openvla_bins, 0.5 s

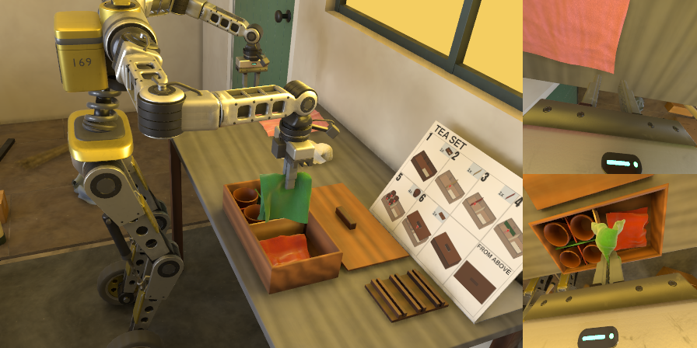R 63 19 1122, -7 84 54, 37 52 -77, 3. L -42 -322 1850, -7 84 54, -94 13 -32, 32. Base. Camera 803, 7 -84 -53

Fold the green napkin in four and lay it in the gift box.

156 174 72 128 128 128 0 128 128 128 128 128 128 74 128 128 128
